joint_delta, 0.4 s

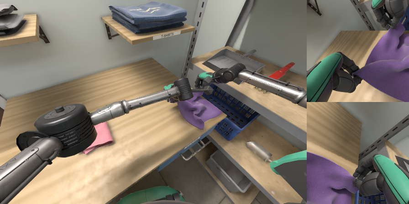R joints 51 72 -56 93 65 -40 14, 565 -391 878, 9 -2 -100, 98 16 9, 0, tips 16 44 122, 21 60 126, 4 58 125, -12 53 122, -28 54 109. L joints 72 -11 -85 70 25 -77 74, 502 -215 880, 8 -2 -100, -98 16 -8, 0, tips 14 -47 121, 19 -61 126, 4 -55 124, -13 -51 122, -28 -53 110. Torso joints 267. Base. Head -12 42. Camera 125 -18 1320, 65 -15 -74, -21 -98 2

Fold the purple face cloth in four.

R545534480554518472523499t503525487i499480492m501492496r500500500l500500500 L556540488571553459532500t505477488i501522491m501508497r500500500l500500500 B500500500 E499500
